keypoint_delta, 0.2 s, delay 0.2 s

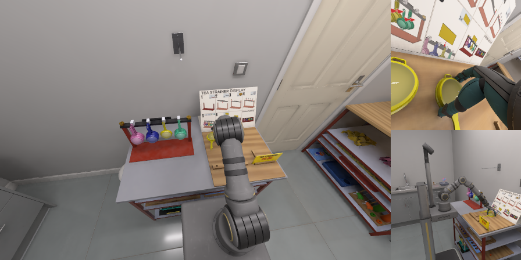R 222 713 583, 0 100 0, 69 0 73, 74, tips 13 -3 105, 18 82 106, 3 87 105. Base. Head -8 47. Camera 1554, 0 73 68, 100 0 0

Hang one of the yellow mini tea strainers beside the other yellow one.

R500500500507501508491501491t500504500i500497500m500493500 B500500500
